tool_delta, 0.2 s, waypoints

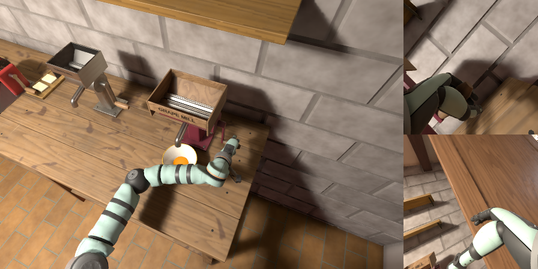R -2 494 -193, -17 5 98, 89 -42 17, 81, tips 13 -10 103, 18 89 104, 3 90 105. L 122 817 482, 25 79 56, -32 61 -72, 9, tips 13 -26 104, 18 -48 106, 3 -47 106. Camera 908, -1 84 55, 100 2 0

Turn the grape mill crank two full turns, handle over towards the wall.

R500500500 L500500500500500500491t499496500i500506500m500505500
